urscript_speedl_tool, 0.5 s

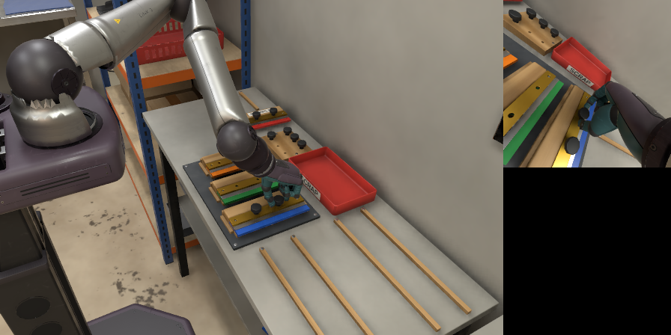R 66 648 723, 0 100 0, 89 0 46, 14, tips 14 26 125, 15 65 126, 6 45 69, -10 42 61, -22 40 56. Base. Camera 1552, 0 61 79, 100 0 0

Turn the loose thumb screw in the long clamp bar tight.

speedl(in_tool([0.000, 0.000, 0.000, 0.00, 0.00, 0.00]), a=5)
rq_move(239)
set_thumb([-0.034, 0.017, -0.001])
set_index([0.032, -0.016, -0.001])
set_middle([0.000, 0.000, 0.000])
set_ring([0.000, 0.000, 0.000])
set_little([0.000, 0.000, 0.000])
set_base([0.000, 0.000, 0.000])
